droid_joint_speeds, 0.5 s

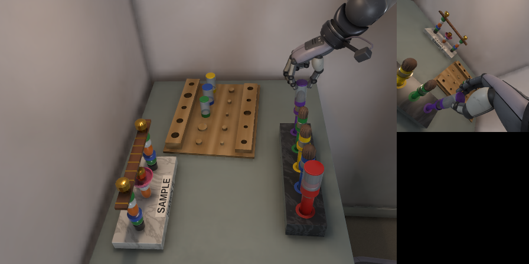R joints 149 77 46 139 -105 -72 62, 410 -191 203, 1 -2 -100, 100 -1 1, 18, tips 13 25 104, 20 54 105, 6 56 105, -8 36 47. Torso joints 732. Base. Camera 475 486 687, 21 -70 -68, -98 -19 -10

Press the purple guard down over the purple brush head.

[-0.09, 0.02, -0.09, 0.01, -0.13, 0.08, 0.03, 0.98, 0.000, 0.000, 0.000, 0.000, 0.000, 0.000, 0.000, 0.000, 0.000, 0.000, 0.000, 0.000, 0.000, 0.000, 0.000, 0.000]
